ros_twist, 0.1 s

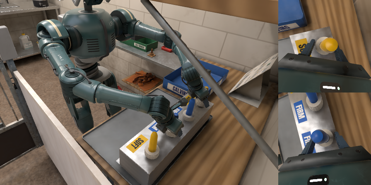R 629 -64 150, 5 54 -84, 100 -9 0, 64. L 632 207 148, 25 48 -84, 89 -46 0, 64. Base. Camera 844 -551 690, -52 62 -58, 75 67 5

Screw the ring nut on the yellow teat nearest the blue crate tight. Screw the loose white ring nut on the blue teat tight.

right_twist: {linear: {x: -0.002, y: 0.000, z: 0.000}, angular: {x: 0.04, y: -0.03, z: -0.25}}
right_gripper: {position: 0.050}
left_twist: {linear: {x: 0.004, y: -0.005, z: -0.003}, angular: {x: 0.02, y: 0.01, z: -0.18}}
left_gripper: {position: 0.050}
cmd_vel: {linear: {x: 0.000, y: 0.000}, angular: {z: 0.00}}
